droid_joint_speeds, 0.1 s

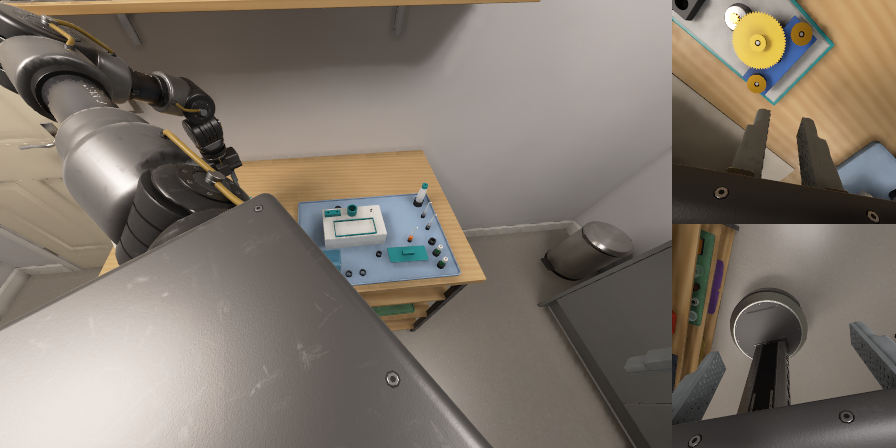R joints 125 33 -106 130 -74 25 -173, 408 -206 393, 0 0 -100, 0 -100 0, 110. L joints 46 107 -87 95 -50 8 -10, 181 722 161, 0 0 -100, 100 -3 0, 25. Torso joints 897. Base. Head 52 54. Camera 96 57 734, 37 46 -81, 78 -62 0

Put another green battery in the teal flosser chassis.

[0.00, 0.01, 0.00, -0.01, 0.00, 0.00, -0.01, 0.00, 0.04, -0.25, 0.36, 0.50, -0.37, -0.41, 0.63, 0.77, 0.000, 0.000, 0.000, 0.00, 0.00, 0.00]
